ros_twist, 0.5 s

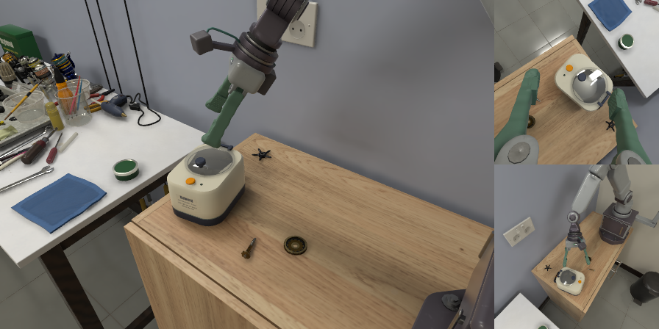R 494 -26 207, 40 36 -84, 66 -75 -1, 100. Camera 115 339 511, 51 -61 -61, -78 -63 -3

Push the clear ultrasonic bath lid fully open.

twist: {linear: {x: 0.035, y: -0.009, z: -0.046}, angular: {x: 0.04, y: -0.06, z: 0.06}}
gripper: {position: 0.100}
